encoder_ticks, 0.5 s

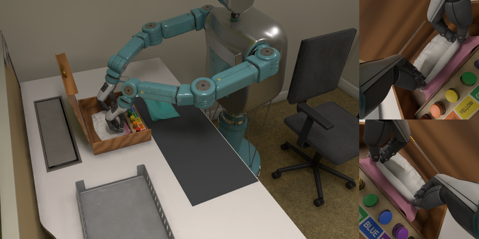R joints 93 8 -87 50 -114 64 -143, 685 -72 44, -20 -4 -98, 97 14 -21, 0, tips 16 39 125, 21 51 126, 8 50 126. L joints 90 9 -80 50 60 -66 35, 685 76 44, -20 5 -98, -97 16 21, 0, tips 14 -39 125, 21 -50 125, 3 -47 125. Torso joints 198. Base. Camera 918 1064 955, -36 -67 -65, -90 43 5
3101,2143,1053,2613,748,2772,423,0,16,39,125,21,51,126,8,50,126,3068,2147,1133,2619,2734,1295,2443,0,14,-39,125,21,-50,125,3,-47,125,198,0,0,2048

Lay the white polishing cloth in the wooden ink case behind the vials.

3102,2168,1043,2678,732,2786,467,0,20,76,108,19,30,115,5,37,119,3061,2177,1129,2686,2721,1280,2480,0,19,-73,108,18,-27,114,5,-36,119,198,0,0,2048
